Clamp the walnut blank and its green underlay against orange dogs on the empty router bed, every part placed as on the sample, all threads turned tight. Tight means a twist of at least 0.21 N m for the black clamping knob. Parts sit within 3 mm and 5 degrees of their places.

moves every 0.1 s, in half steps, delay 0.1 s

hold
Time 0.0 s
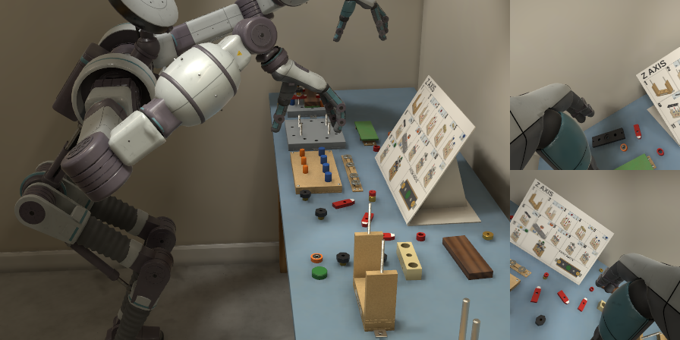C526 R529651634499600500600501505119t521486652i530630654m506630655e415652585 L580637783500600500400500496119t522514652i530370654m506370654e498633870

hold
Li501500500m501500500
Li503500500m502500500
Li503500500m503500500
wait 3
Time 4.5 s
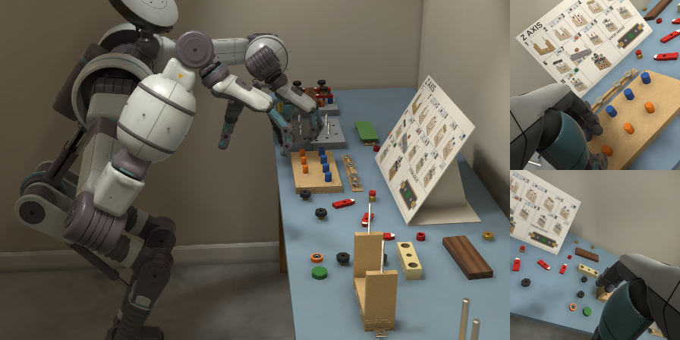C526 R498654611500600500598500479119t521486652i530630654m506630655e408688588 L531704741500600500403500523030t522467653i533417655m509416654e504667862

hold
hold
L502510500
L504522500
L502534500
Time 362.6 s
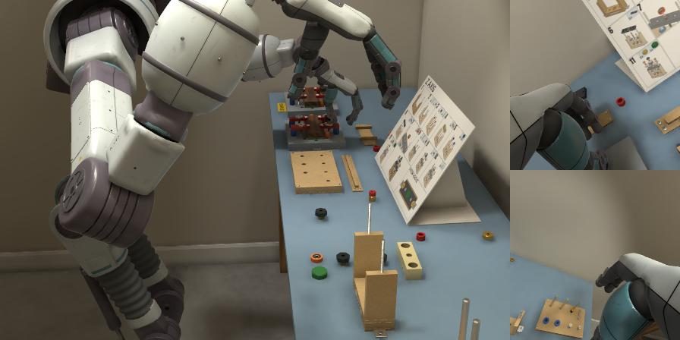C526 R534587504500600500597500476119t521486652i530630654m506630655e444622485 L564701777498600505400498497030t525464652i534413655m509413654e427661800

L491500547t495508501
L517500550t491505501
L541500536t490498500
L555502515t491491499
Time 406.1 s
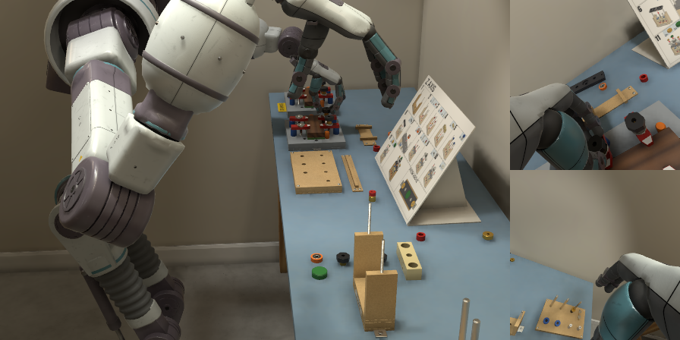C526 R534587504500600500597500476119t521486652i530630654m506630655e444622485 L557701801500600501400500498022t521464653i534421654m509422654e418632816

L500498498500520500500
L500498498500530500500
L500498496498536500500
L500498496498540500500
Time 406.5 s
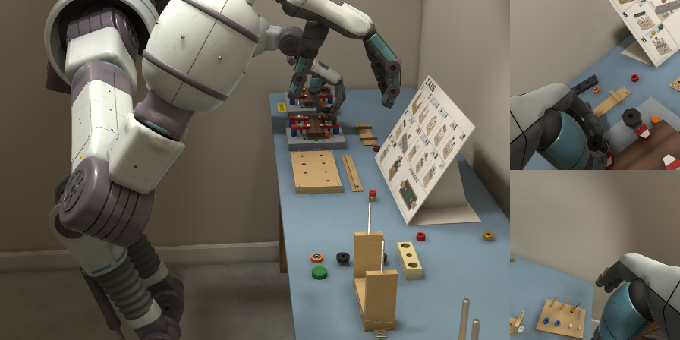C526 R534587504500600500597500476119t521486652i530630654m506630655e444622485 L557701801500600501401500517022t522464653i534421654m509422654e420628818

L500500496498542502500
L500500496500542502500t500475492
L501500494500542502500
L501500494498542500500
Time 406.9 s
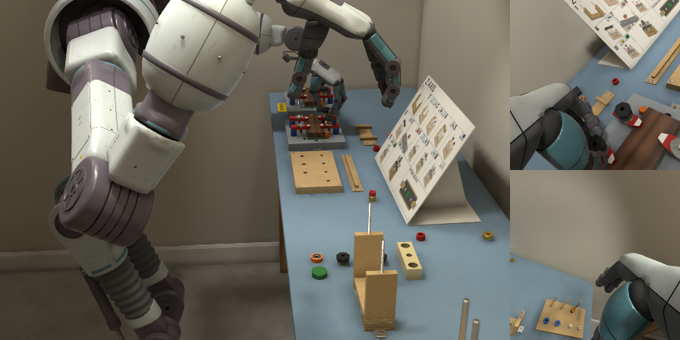C526 R534587504500600500597500476119t521486652i530630654m506630655e444622485 L557701801500600501410499544022t523464653i534421654m509423654e424629817

L500500496498542502500
L498500496498542502500
L498498496498540502500
L500498496500530502500
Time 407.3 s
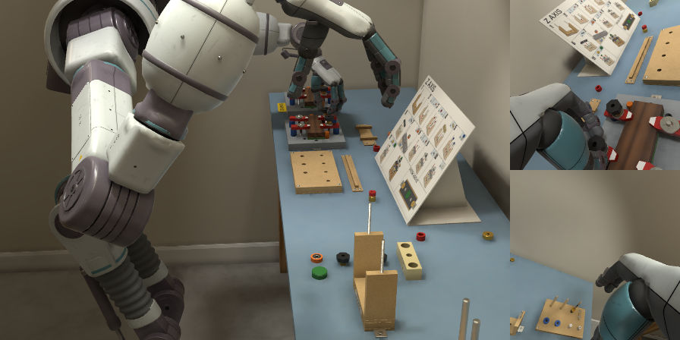C526 R534587504500600500597500476119t521486652i530630654m506630655e444622485 L557701801500600501426500568022t524464653i534422654m509423654e429635815

L500498496500522502500t498474492
L498498496500516500500
L498498496500514500500
L498498496500514502500t496474491m500510496
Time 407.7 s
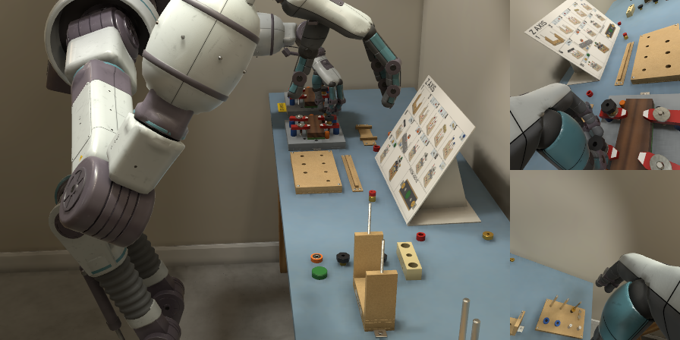C526 R534587504500600500597500476119t521486652i530630654m506630655e444622485 L557701801501600501435500576021t525464653i534421654m509423654e432636814

L498498496498516502500
L498500496498516502500
L498498496500514500500t495474491
L498498496500514500500
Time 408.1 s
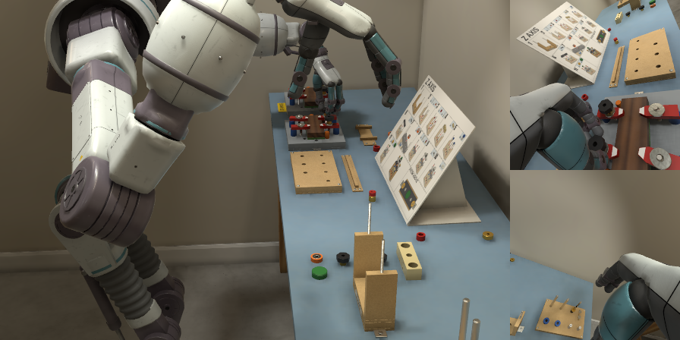C526 R534587504500600500597500476119t521486652i530630654m506630655e444622485 L557701801500600501443500582021t524464653i534421654m509424654e435638813

L498498496500516502500
L498498496500516502500
L500500500500496500500t494475492
hold
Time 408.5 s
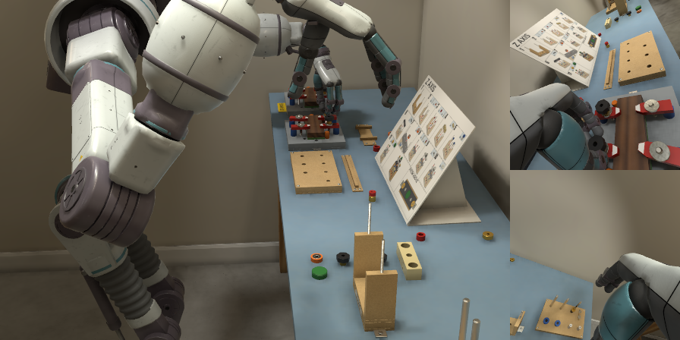C526 R535587504500600500597500476119t521486652i530630654m506630655e444622485 L557701801500600501448500585021t524464653i534421654m509424654e437639812

L498498498
hold
hold
hold
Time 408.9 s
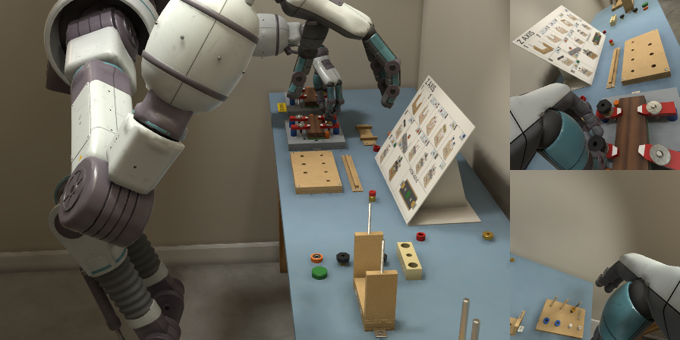C526 R534587504500600500597500476119t521486652i530630654m506630655e444622485 L557701801500600501445500584022t522464653i534421654m509423654e436639812

L500498498500512500500
L500498498500524500500
L500500498500538500500
L498500498500546500500
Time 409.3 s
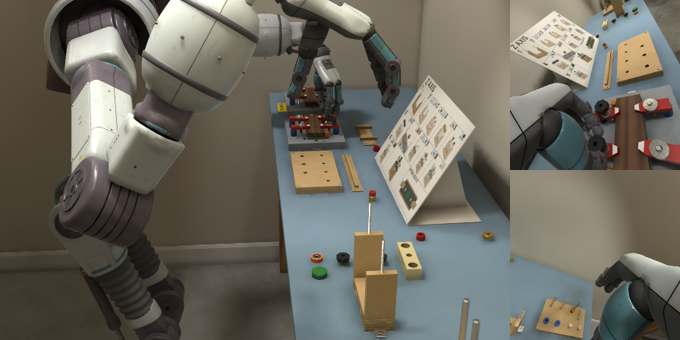C526 R534587504500600500597500476119t521486652i530630654m506630655e444622485 L557701801501600501458500591021t522464653i534421654m509424654e440640811

L498498498500550502500
L498498498500548502500
L498498498500532502500
hold
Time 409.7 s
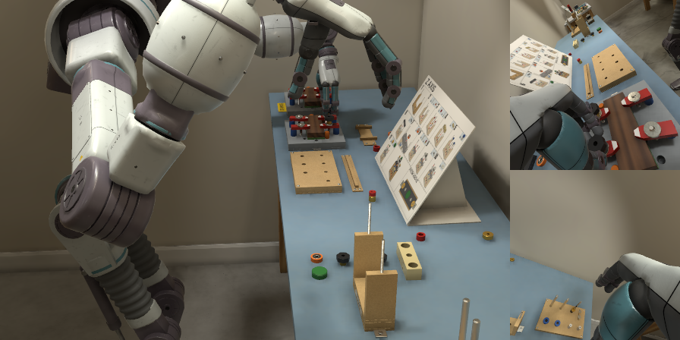C526 R535587504500600500597500476119t521486652i530630654m506630655e444622485 L558701801501600500485500599021t523464653i534421654m509424654e449642808

Lt494475491m500508496
hold
L498498500500500500500
hold
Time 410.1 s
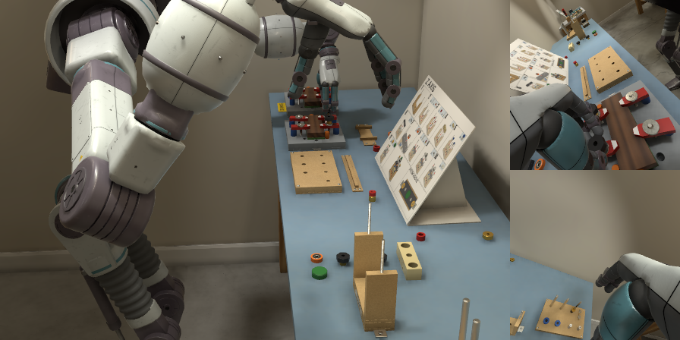C526 R534587504500600500597500476119t521486652i530630654m506630655e444622485 L558701801501600500485500599021t523464653i534421654m509424654e450642808

hold
hold
L500500500500500500500
hold
hold
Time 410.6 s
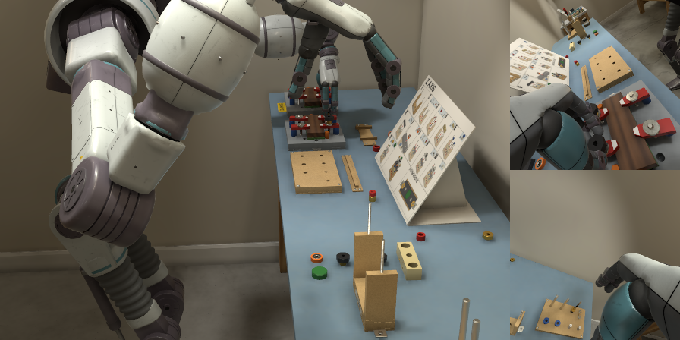C526 R534587504500600500597500476119t521486652i530630654m506630655e444622485 L558701801501600500484500599021t523464653i534420654m509424654e449642808

hold
Lt497477493m500508497
L498498498500504500500t496489497i499506499m500504499
L496498498500506500500t499500500i499500500m500501500
Lt500501500i500499500m500499500
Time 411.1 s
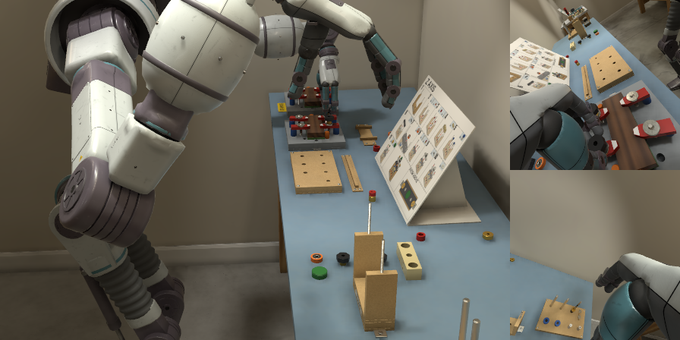C526 R534587504500600500597500476119t521486652i530630654m506630655e444622485 L557701801501600500485500599023t523465653i533420655m509423654e449642808

hold
Lt499500500i500499500m500499500
Li500498500m500498500
Lt499504499i500495500m500494499
Lt499507499i500492500m500488499
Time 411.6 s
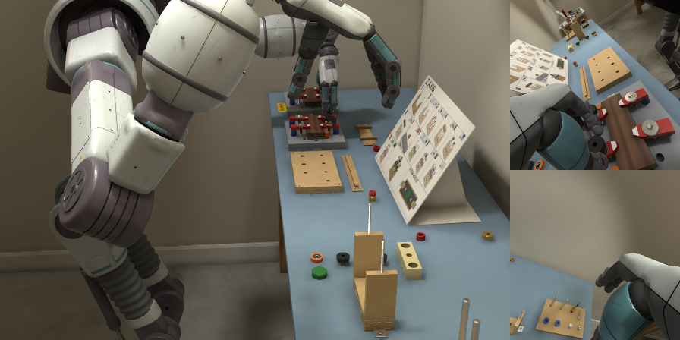C526 R534587504500600500597500476119t521486652i530630654m506630655e444622485 L557701801501600500487500599028t522467654i534418654m509420654e450642808

Li500494500m500490500
Lt499503500i500498500m500496501
hold
hold
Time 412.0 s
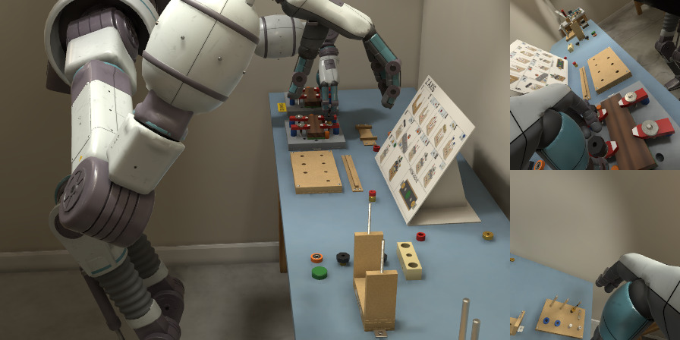C526 R534587504500600500597500476119t521486652i530630654m506630655e444622485 L557701801501600500487500599042t521473653i534412654m509411655e450642808

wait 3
L500484500t500497500i500501500m500502500
L496472500500502500500m500501500
L484468500500506500500t501490498i500504499m500505498
L470478499500510500500t500498500i500502500m500502500
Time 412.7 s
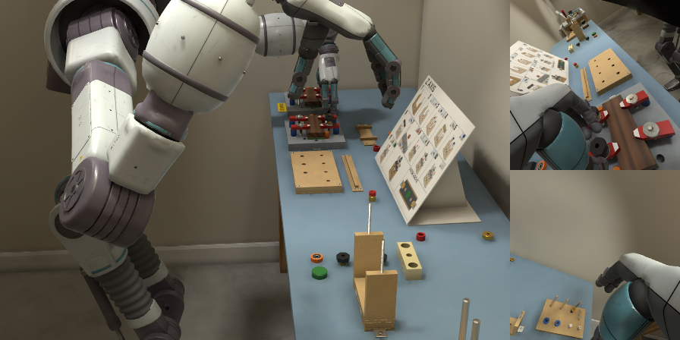C526 R534587504500600500597500476119t521486652i530630654m506630655e444622485 L557697801501600500488500599038t521471653i534413654m509413654e448640809

L454492502500516500500t500496500i500502500m500503500
L442506502500520502500t501489498i499505499m500506499
L428522501498524502500t500502500i500499500m500499500
L419532502498526502500t499506501i500499501m500498501
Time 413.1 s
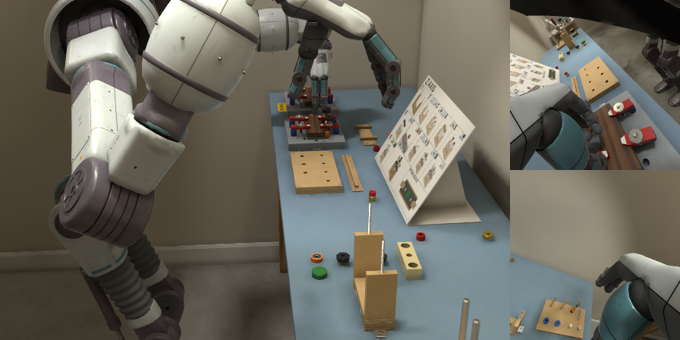C526 R534587504500600500597500476119t521486652i530630654m506630655e444622485 L546696801501600501499499600023t522461652i533417654m509418653e440636813

L422538500498524502500t499508502
L436538502500520502500
L454536502500516502500
L472530501500510502500
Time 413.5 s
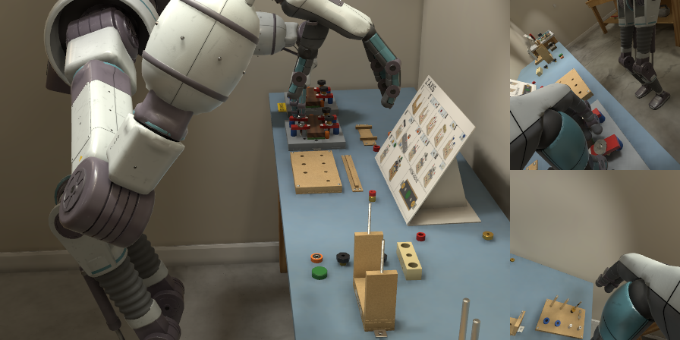C526 R534587504500600500597500476119t521486652i530630654m506630655e444622485 L532704801500600500516500599034t521469653i533415655m509415655e432634815

L486518501
L496506500500502500500
hold
hold
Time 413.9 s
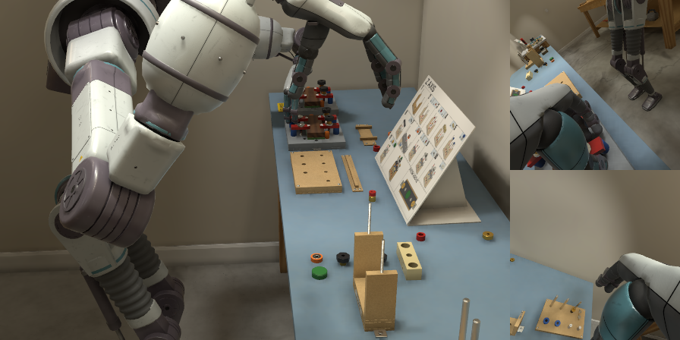C526 R534587504500600500597500476119t521486652i530630654m506630655e444622485 L529707801500600500519500598034t521469653i533415655m509415655e431634815

Lt500496500i500503500m500502500
Lt500493500i500506500m500505500
Li500506500m500506500
Lt500494500i500506500m500506500
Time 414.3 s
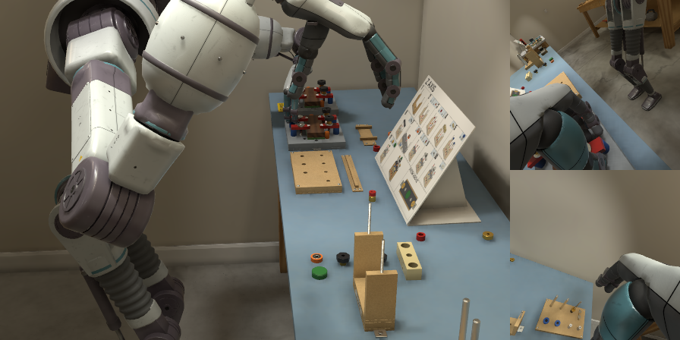C526 R534587504500600500597500476119t521486652i530630654m506630655e444622485 L529707801500600500519500598024t521464653i533420655m509419655e431634815

Lt500495500i500506500m500506500
Lt500500499i500501500m500506500
Lt500497499i500502499m500501499
Lt501494498i500502499m500501498
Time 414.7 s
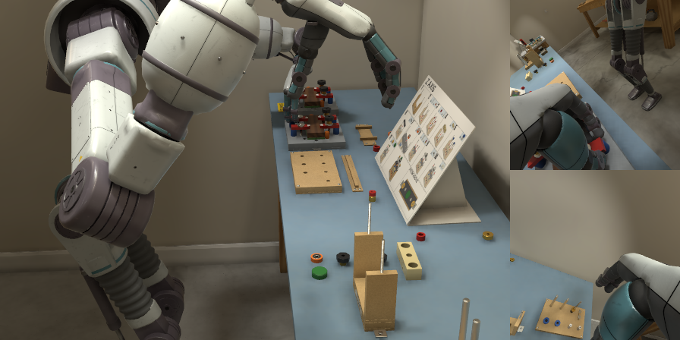C526 R534587504500600500597500476119t521486652i530630654m506630655e444622485 L529707801500600500519500598020t521463653i533423655m509423655e431634815

hold
Lt501494499i500503499m500502499
hold
hold
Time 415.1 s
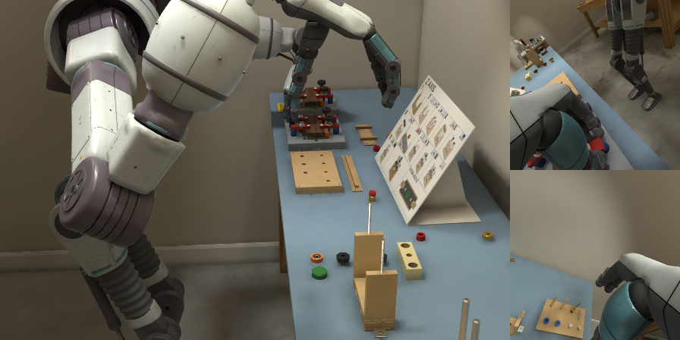C526 R534587504500600500597500476119t521486652i530630654m506630655e444622485 L529707801500600500519500598019t521462653i534423655m509422654e431634815

L500500498500492500500e495488506
L500500496500484500500e487486507
L500500496500478500500
L500500496500478500500
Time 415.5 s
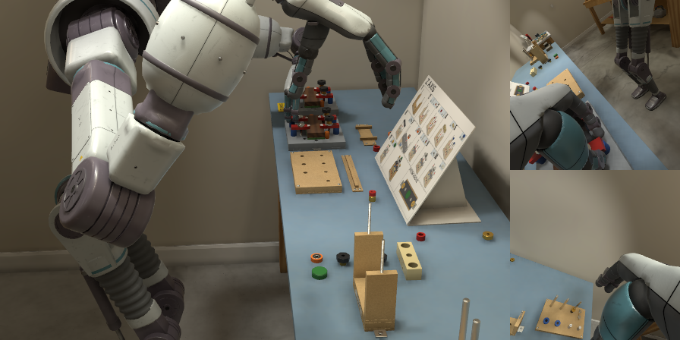C526 R534587504500600500597500476119t521486652i530630654m506630655e444622485 L529707801500600500510500600019t522462653i534423655m509423654e429632816

L500500496500476500500
L500500496500476500500
L500500498500484500500
hold
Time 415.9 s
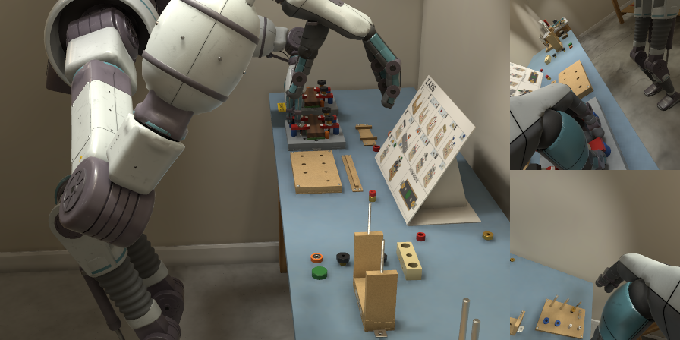C526 R534587504500600500597500476119t521486652i530630654m506630655e444622485 L529707800499600500495500600019t522462653i534423655m509423654e425630817

hold
hold
hold
Lt500496499i499502499
Lt500499500i500501500m500501500
